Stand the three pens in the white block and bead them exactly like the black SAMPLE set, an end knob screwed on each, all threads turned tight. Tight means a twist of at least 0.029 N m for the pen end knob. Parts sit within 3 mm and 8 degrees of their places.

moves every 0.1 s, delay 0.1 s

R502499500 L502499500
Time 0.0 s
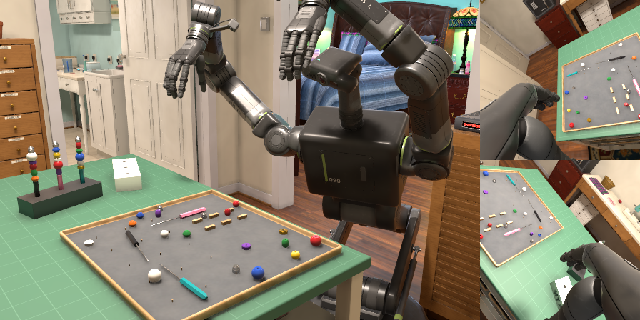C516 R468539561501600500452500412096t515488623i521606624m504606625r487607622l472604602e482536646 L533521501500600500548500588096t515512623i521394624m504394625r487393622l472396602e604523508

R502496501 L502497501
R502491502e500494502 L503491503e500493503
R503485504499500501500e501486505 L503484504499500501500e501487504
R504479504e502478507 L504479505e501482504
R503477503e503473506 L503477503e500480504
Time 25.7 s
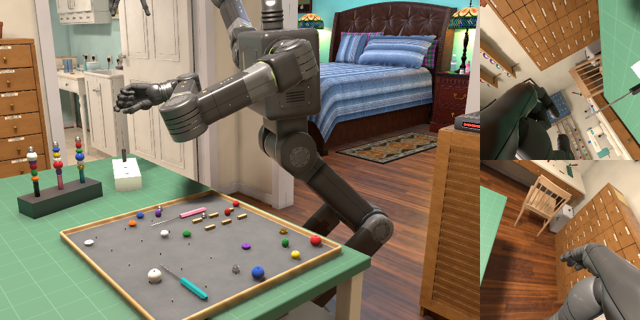C516 R404484669500600499404500473096t515488623i521606624m504606625r487607622l472604602e486467718 L412554578435523428574498433014t517474607i518432608m507456574r490460566l479461560e468549520

hold
hold
L501500499
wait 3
Lt500503504i498496506
Lt500512513i497485515
Lt499526517i497471516
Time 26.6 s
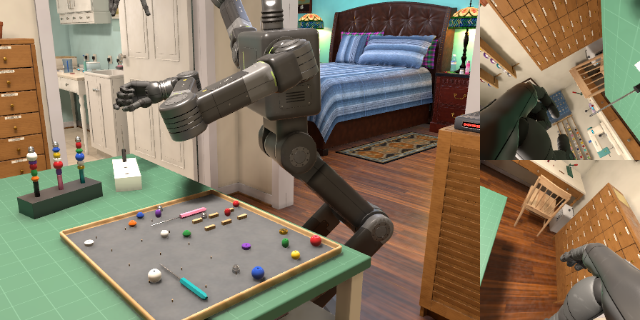C516 R404484669500600499404500473096t515488623i521606624m504606625r487607622l472604602e486467718 L412554578435523427574498433017t517475609i516430612m507456574r490460566l479461560e468549520

Lt500531512i499469508
Lt500526503i501480501
Lt498514499i501491499
hold
hold
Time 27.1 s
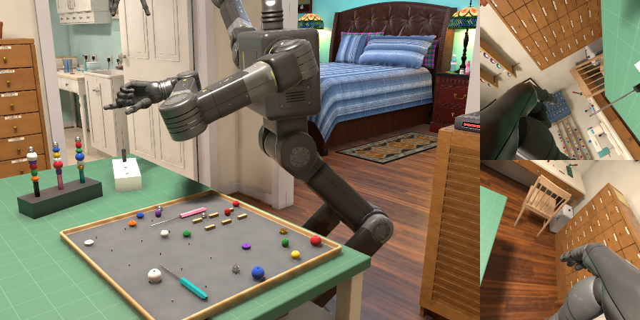C516 R404484669500600499404500473096t515488623i521606624m504606625r487607622l472604602e486467718 L412554578435523427574498433071t516511623i515395624m507456574r490460566l479461560e468549520

hold
L498497492501502499500t500498501i500503501
L495495483503504498500t500492501i500505501
L494495471504507496500t500490501i500505501
L496497462505510493500t500494501i500503500
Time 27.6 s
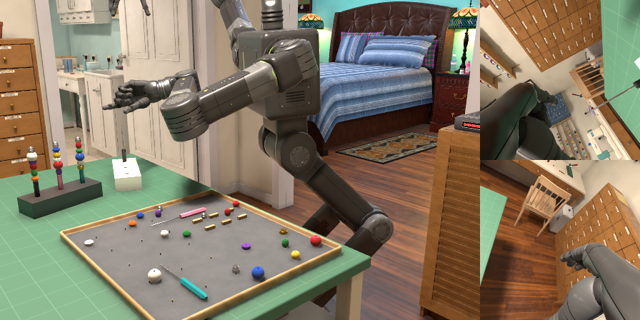C516 R404484669500600499404500473096t515488623i521606624m504606625r487607622l472604602e486467718 L411553573433526431571498430064t515508624i515402626m507456574r490460566l479461560e472548511

L500500454507514491500i500499499e541485437
L505503448508517489500
L511507447508519487500i500496498
L515509449508521485500t500500499i500496498
L516509457506519486500t500498499i500496498
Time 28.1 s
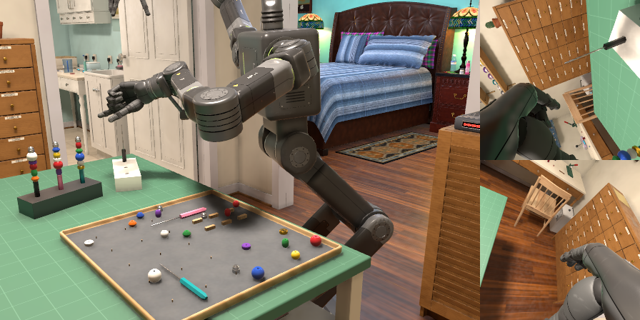C516 R404484668500600499404500473096t515488623i521606624m504606625r487607622l472604602e486467718 L412556552424545453551496414057t515503625i515407627m507456574r490460566l479461560e495540485

L514509463505516487500t500497500i500496499e548467474
L513510468504515488500t500499500i500495498e538469483
L512509470503514488500i500496498e531477488
L513509471502514488500e522491494
L515511470501515487500i500496498e518503496
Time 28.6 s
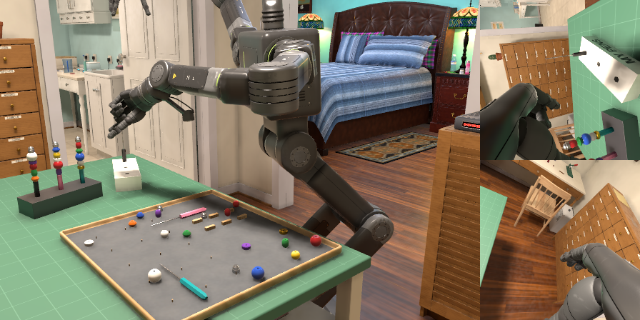C516 R404484668500600499404499473096t515488623i521606624m504606625r487607622l472604602e486467718 L421562533427566482520496402055t515501625i515407627m507456574r490460566l479461560e522525471

L518514467501518485500i500496498e513507498
L521515467500521483500i500496498
L523515468499522483500t500496500
L525517469497522482500t500489501i500503501m500500498r500500498l500500498
L526518470495521482500t500501500i500495498m500500501r500500501l500501500
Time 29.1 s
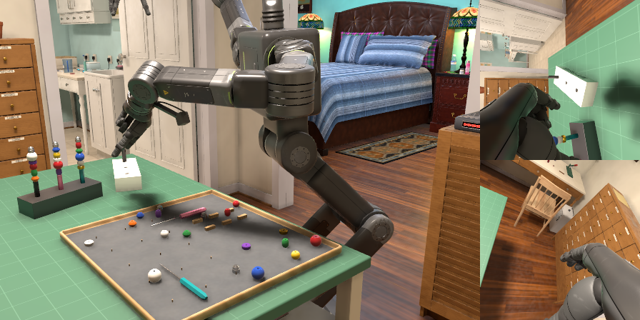C516 R404484668500600499404499473096t515488623i521606624m504606625r487607622l472604602e486467718 L433570516446584505485496401052t515499625i515407627m507456574r490460566l479461560e525527471

L528519471494521483500i500495498r500500501
L531520471492521483500t500506499i500496498r500500501l500500501
L534521473491521484500t500498500i500500501
L537522475490521485500t500489501i500509502m500500497r500500498l501499498e494497501
L540523478489519486500t500499500i500501500m500500499r500500499l501500500e501494499
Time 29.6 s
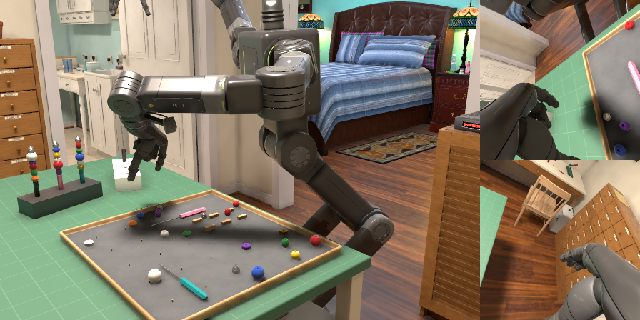C516 R404484668500600499404500473096t515488623i521606624m504606625r487607622l472604602e486467718 L450581502474596510448495415054t515499625i515404626m506456575r490460566l478461560e522528472

L543522482488518487500t500495500i500506500m500500499r500500499l500500499
L542519488489516489500t500491500i500509500m500500497r500500497l500500498
L536515495492512492500t500506500i500497499m500500501r500500501l500500501
L527510499494508495500t500509499
L516505501497505497500
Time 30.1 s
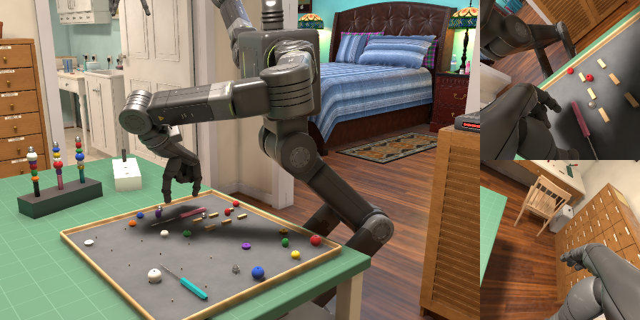C516 R404484668500600499404499473096t515488623i521606624m504606625r487607622l472604602e486467718 L471591496493600499426494433046t515495625i515411626m507456572r490460565l479461558e527527471

L507502501498502498500
hold
hold
hold
hold
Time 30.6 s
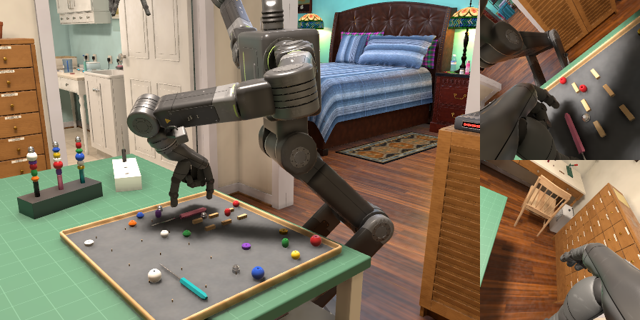C516 R404484668500600499404499473096t515488623i521606624m504606625r487607622l472604602e486467718 L474592496496600496424494435055t515501624i515405626m506456574r490460566l479461560e527528470

hold
L500500501
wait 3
L501501501
L502503501500501500500
L502504500
L501506500
L500508500
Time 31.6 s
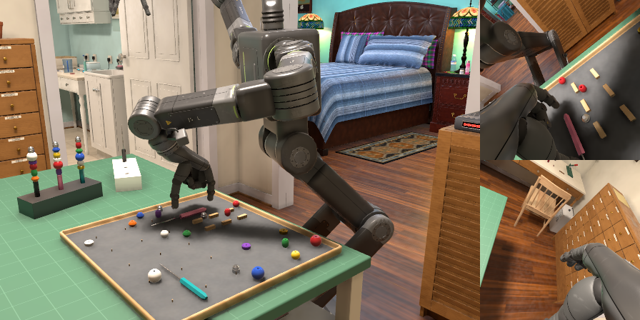C516 R404484668500600499404499473096t515488623i521606624m504606625r487607622l472604602e486467718 L475593496496600496424494436055t515501624i515405626m506456574r490460566l479461560e527528471

L500509500
L500508500
L500506500
L500504500
hold
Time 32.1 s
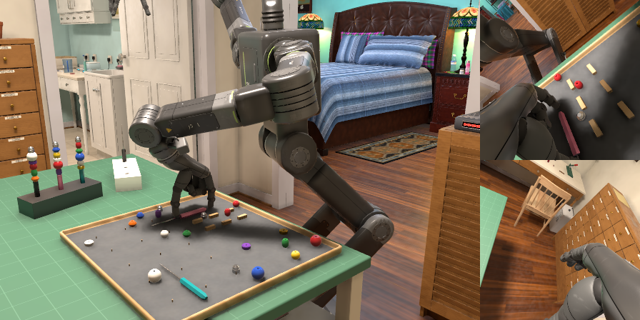C516 R404484668500600499404499473096t515488623i521606624m504606625r487607622l472604602e486467718 L475598496496600496424494436055t515501624i515405626m506456574r490460566l479461560e527530471

L500500500
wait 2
Lt500493500i500504500
hold
Lt500494500i500504500
Lt500494500i500504500
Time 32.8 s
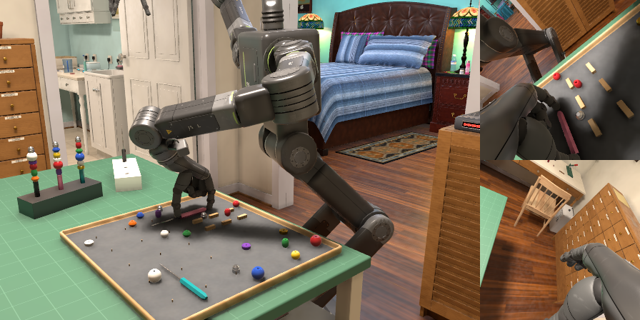C516 R404484668500600499404499473096t515488623i521606624m504606625r487607622l472604602e486467718 L474598496496600496424494436047t515495624i515409626m506456574r490460566l479461560e527530471

Lt500494500i500504500
Li500504500
Lt500497500i500502500
Lt500494500i500506500m500500497r500500497l500500498
Ll501500497
Lt500492500i500507500m500500497r500500497
Lm500500497r500500497l501499497
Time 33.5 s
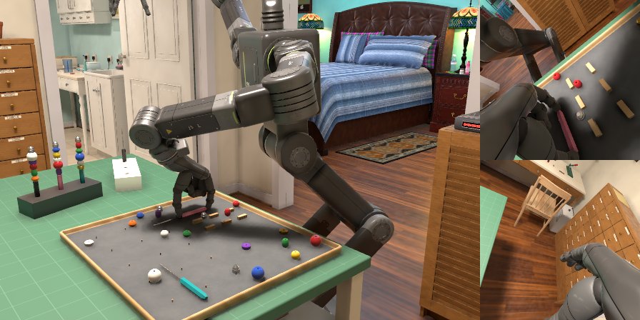C516 R404484668500600499404499473096t515488623i521606624m504606625r487607622l472604602e486467718 L474598496495600496424494436042t515491624i515413625m507456571r490460564l479461557e527530471

Li501507500m500500497r500500497
Lt501493500m500500497r500500497l500500498
Lt501493500i500506500m500500497r500499498l500500498
L500501500t501493500i500506500r500499498l500499498
L500500500m500499498
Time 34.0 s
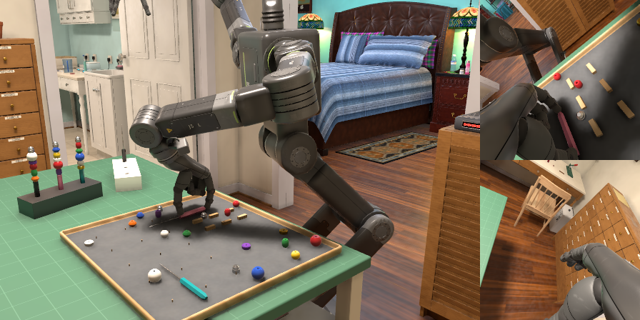C516 R405484668500600499404499473096t515488623i521606624m504606625r487607622l472604602e486467718 L474598496495600496424494436037t515488624i515416625m507456567r490459560l479460554e527529471

L500498500r499499499
L500494501
L501487503
L501485507
L502489513
